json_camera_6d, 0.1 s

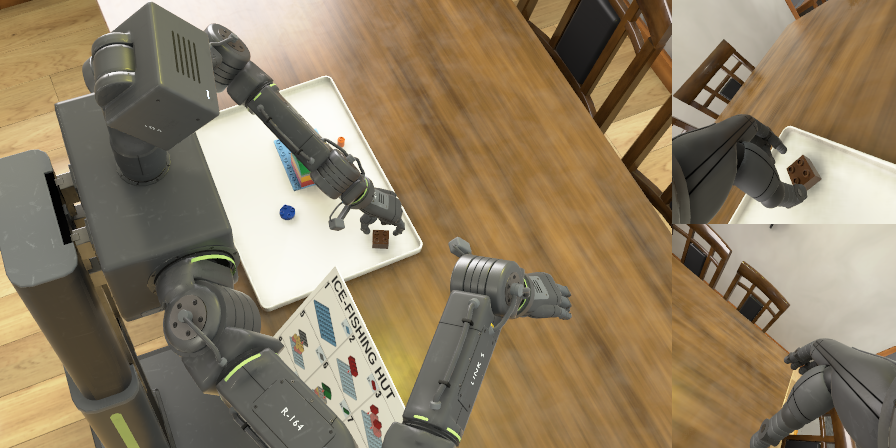R 261 119 1295, -4 48 88, 93 -30 20, 81, tips 13 -10 103, 18 89 104, 3 90 105, -11 90 102, -24 88 86. L 89 13 1788, -3 48 87, -100 -5 -1, 28, tips 13 -11 104, 13 -67 105, 5 -36 62, -8 -34 55, -18 -33 50. Base. Camera 2377, 3 -48 -88
{"right": {"position": [0.261, 0.119, 1.295], "rotation": [-0.359, -0.824, 0.439, 0.933, -0.298, 0.203], "gripper": 0.081, "thumb": [0.013, -0.010, 0.103], "index": [0.018, 0.089, 0.104], "middle": [0.003, 0.090, 0.105], "ring": [-0.011, 0.090, 0.102], "little": [-0.024, 0.088, 0.086]}, "left": {"position": [0.089, 0.013, 1.788], "rotation": [-0.044, 0.873, -0.486, -0.999, -0.054, -0.007], "gripper": 0.028, "thumb": [0.013, -0.011, 0.104], "index": [0.013, -0.067, 0.105], "middle": [0.005, -0.036, 0.062], "ring": [-0.008, -0.034, 0.055], "little": [-0.018, -0.033, 0.050]}, "base": [0.000, 0.000, 0.000]}

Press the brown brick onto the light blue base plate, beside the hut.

{"right": {"position": [0.261, 0.119, 1.295], "rotation": [-0.359, -0.824, 0.439, 0.933, -0.298, 0.203], "gripper": 0.081, "thumb": [0.013, -0.010, 0.103], "index": [0.018, 0.089, 0.104], "middle": [0.003, 0.090, 0.105], "ring": [-0.011, 0.090, 0.102], "little": [-0.024, 0.088, 0.086]}, "left": {"position": [0.088, 0.022, 1.804], "rotation": [-0.035, 0.873, -0.486, -0.999, -0.047, -0.012], "gripper": 0.028, "thumb": [0.013, -0.011, 0.104], "index": [0.013, -0.067, 0.105], "middle": [0.005, -0.036, 0.062], "ring": [-0.008, -0.034, 0.055], "little": [-0.017, -0.033, 0.050]}, "base": [0.000, 0.000, 0.000]}
